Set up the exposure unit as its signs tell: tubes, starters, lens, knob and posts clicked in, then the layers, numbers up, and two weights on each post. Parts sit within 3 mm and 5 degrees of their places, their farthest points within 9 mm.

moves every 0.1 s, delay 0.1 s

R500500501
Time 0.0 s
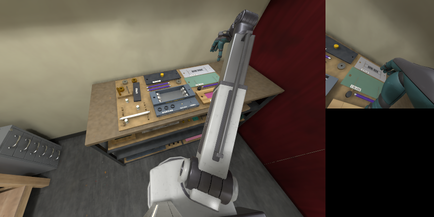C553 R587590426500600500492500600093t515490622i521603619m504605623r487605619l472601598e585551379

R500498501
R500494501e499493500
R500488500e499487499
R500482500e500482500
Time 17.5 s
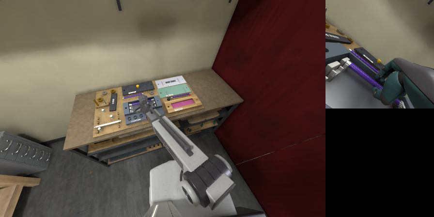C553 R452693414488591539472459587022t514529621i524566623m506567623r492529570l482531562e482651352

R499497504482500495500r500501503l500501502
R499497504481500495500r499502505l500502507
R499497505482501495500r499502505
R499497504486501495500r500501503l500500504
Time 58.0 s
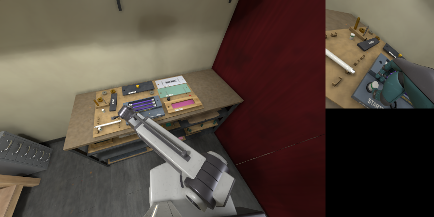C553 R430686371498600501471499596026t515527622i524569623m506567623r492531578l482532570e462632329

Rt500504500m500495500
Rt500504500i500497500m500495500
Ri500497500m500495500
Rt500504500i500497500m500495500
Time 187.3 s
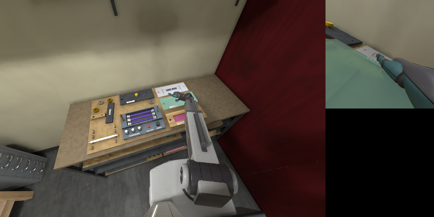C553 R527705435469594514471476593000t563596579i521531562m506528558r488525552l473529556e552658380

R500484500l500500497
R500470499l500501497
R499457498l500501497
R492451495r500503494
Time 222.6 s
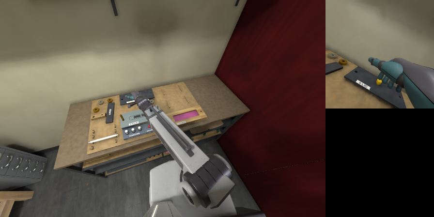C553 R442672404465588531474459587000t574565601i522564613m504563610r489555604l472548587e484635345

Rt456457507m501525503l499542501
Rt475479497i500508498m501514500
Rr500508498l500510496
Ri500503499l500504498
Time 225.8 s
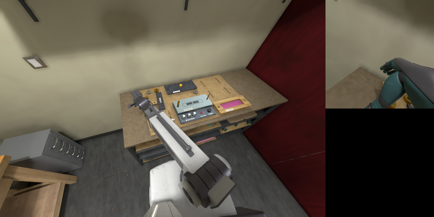C553 R437675403464588531473459587093t515490622i521604619m504605623r488606620l471602598e480639344

B497516500
B498511500
B499506500
hold
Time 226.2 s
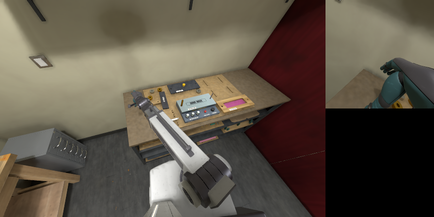C553 R441672400464588531472459587093t515490622i521604619m504605623r488606620l471602598e484635342

hold
R503489502t500501500i500499500m500499500r500499500l500499500
R507479503499500499500t500505500i500496501m500496500r500496500l501497502
R522477507498500498500t500508500i500493502m500492500r500492500l501495503
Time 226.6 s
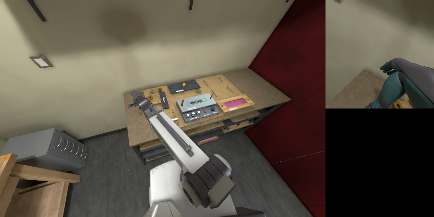C553 R441670401464588531472459587093t515490622i521603619m504605623r488606620l471602598e484634342

R537481513498501498500t500510500i500491503m500490500r500490500l501493504
R548489516498501498500t500510500m500489500r500489500l500493503
R552496518498500498500t500510500i500495502m500489500r500489500l500493503
R552500518498500498500t500511500i500494501m500488500r500489500l500492503
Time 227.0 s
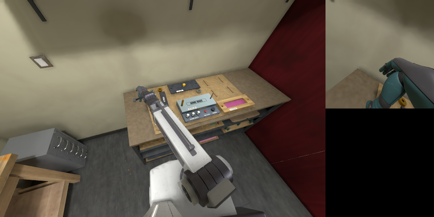C553 R455662405467590528472462588080t515500622i521595622m504595623r488595620l472595602e495626346

R553501518498501498500t500510500i500491501m500489500r500490500
R553501517498501497500t500508500i500489501m500495500r500497500l500494502
R553501518498501497500i500493501m500497500r500497500l500499500
R553501518498500498500t500499499m500498499l500498501
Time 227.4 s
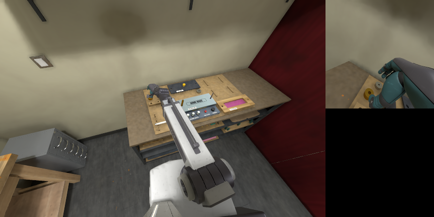C553 R477662412470592525471466589057t515512622i521585623m504582623r488583620l472587605e512624352

R552501518498500498500t501518496i499488499m500491498l500497501
R553501518498501497500t500497500i500501500m500499500l500501500
R552501517498501497500t499499500i500503499l500499500
R552501516498501498500t499497501i500501500m500502501l500499500
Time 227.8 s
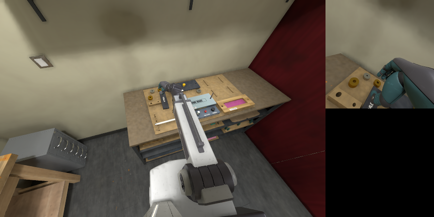C553 R497662419472593523470469590042t516520621i521577624m504578622r488582620l472584606e529623360

R553501516498501498500t500498500i500501499m500502500
R554501515498501497500t500499500
R553501513498501497500l501499501
R553501511498500497500
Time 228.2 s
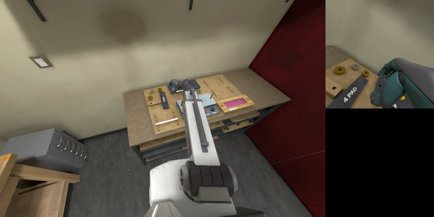C553 R523663426476595520470473591050t515516622i521580623m504581623r488582620l472583606e546622367

R554501509498500498500
R554501508498501498500l500501500
R555501506498501497500
R554501504498501497500
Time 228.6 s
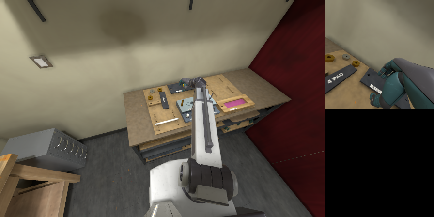C553 R546663430478596518470476592052t515514622i521581623m504581623r488582620l473582606e564621372

R554502503498501497500
R554502501498500497500
R554501499498500498500
R554501497497501498500
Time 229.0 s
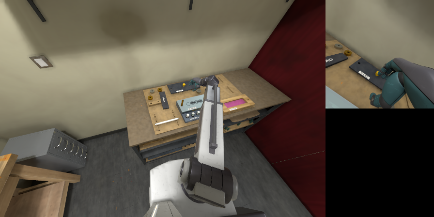C553 R570664431482597515469480593052t515514622i521581623m504581623r488582620l473583606e583620375

R554501496497501497500
R554501494498500497500
R553501493498500497500
R553501491498501497500
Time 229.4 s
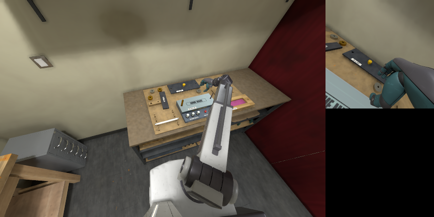C553 R591664429485598512469484594052t515514622i521581623m504581623r488582620l473583606e602619376

R553501489498501498500
R553501487498501498500
R552501487498500497500
R551501486497500497500
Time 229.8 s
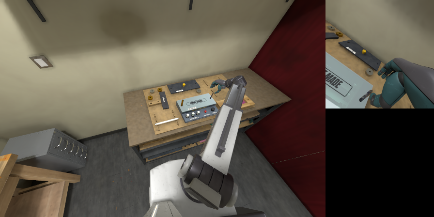C553 R617665424488599510470487594052t515514622i521581623m504581623r488582620l473583606e620619373

R551501485497501498500
R552501485498501498500
R552501485498500497500
R551501485498500497500
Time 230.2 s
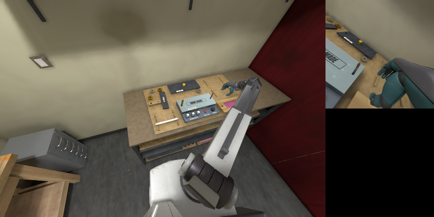C553 R637665418491599507470491595052t515514622i521581623m504581623r488582620l473583606e639618370

R551502485498501497500
R550505485497501498500
R549509486497500498500
R544520488498500497500
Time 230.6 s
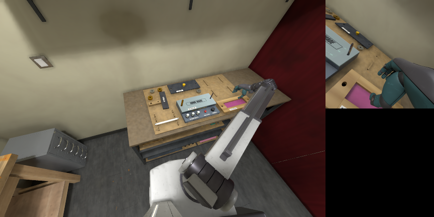C553 R662667410495600504470495595052t515514622i521581623m504581623r488582620l473583606e658618366

R536533490498501496500
R523543494497501497500
R512547497497501497500
R503539500
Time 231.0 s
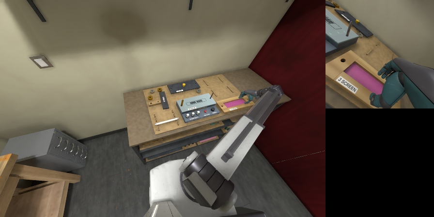C553 R678680405498600500471499596052t515514622i521581623m504581623r488582620l473583606e671628364

R499527501499500498500
R499514501
hold
hold
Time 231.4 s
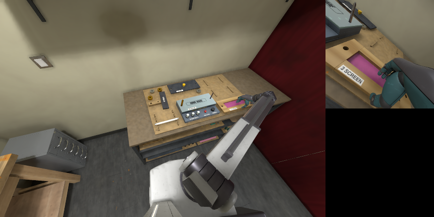C553 R679693405501600498471502596052t515514622i521581623m504581623r488582620l473583606e671638365

hold
hold
R498500501
R497500501
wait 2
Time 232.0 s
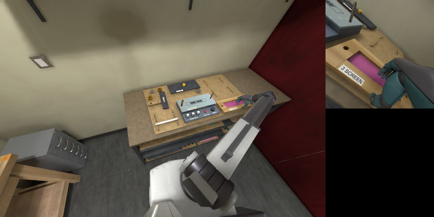C553 R679693405501600498471502596052t515514622i521581623m504581623r488582620l473583606e671638365

hold
R499503496
R498507492
R498510493
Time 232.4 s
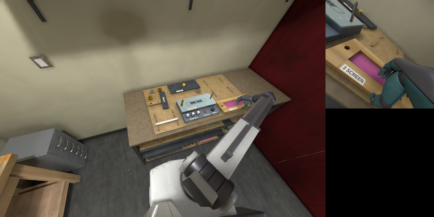C553 R679694404501600498471502596052t515514622i521581623m504581623r488582620l473583606e671639364

R498511497
R499511500500500501500
R499509501
R499505501500500500500
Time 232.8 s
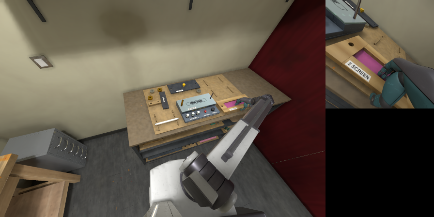C553 R678698402500600499471501596052t515514622i521581623m504581623r488582620l473583606e670643362

hold
hold
Rt500503500i500494500m500497500r500497500l500497501
Rt500506500i500491500m500493500r500493500l500494501
Rt500510500i500488500m500490500r500490500l500490502
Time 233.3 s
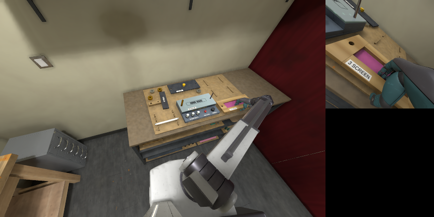C553 R678699402500600499471501596051t515515622i521580623m504581623r488582620l473583606e670644362

Rt500509500i500488500m500489500r500489500l500489501
Ri500494500m500489500r500489500l500491501
R500500500t500497500i500504500m500496500r500494500l500494500
Rt501504499i500498500m500501500r500498499l500496500
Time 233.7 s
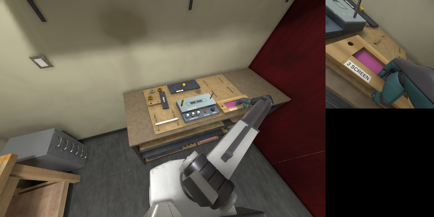C553 R678699402500600499471501596033t515522622i521570623m504570623r488570620l472571608e670644362

Rt502518495i500491499m501499499r500496499
Rt503529490i499483497m501496498
Rt503529489i499484496m500494498r500496499
Rt502531489i499482496m500490498r500495499l500499500
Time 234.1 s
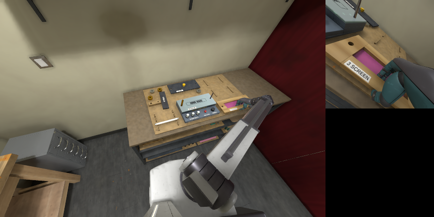C553 R678699402500600499471501596031t516523622i521569623m504570623r488569620l472567608e670644362

Rt502530489l500497500
hold
Ri500482495
hold
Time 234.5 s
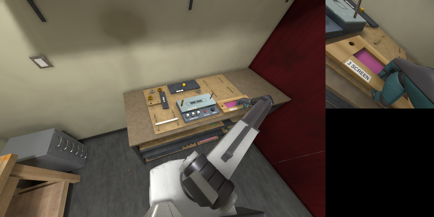C553 R678699402500600499471501596030t515523622i521569623m504569623r487569620l472566608e670644362

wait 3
R499501501
hold
hold
R500494501
R500488501
R499484500
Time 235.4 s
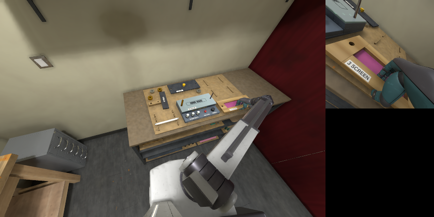C553 R678698402500600499471501596030t516523622i521568623m504569623r487569620l472564608e670643362

R499485500t501530489m500491497r501494498
R499489501
hold
hold
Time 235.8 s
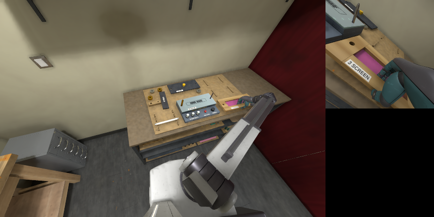C553 R678693402500600498471502596030t516524622i521569623m504569623r488568620l472564608e670639362

Rr500496499
R500497500
R500489500501500500500
R499478501
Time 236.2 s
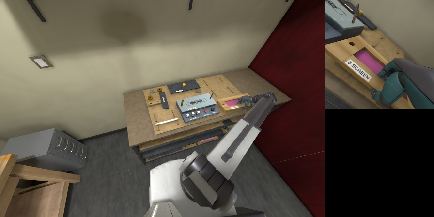C553 R678693402500600498471502596030t516524622i521569623m503569623r487569620l472564608e670638362

R495464501
R491454500
R482453499501499500500
R471458499
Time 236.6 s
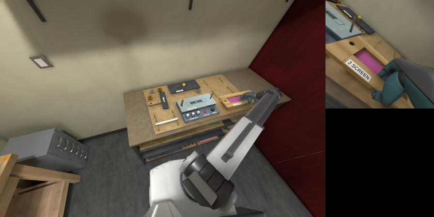C553 R677679402500600499471501596030t516524622i521569623m503569623r487569620l472564608e668626362

R460468499
R454478499
R449486499
R448490498
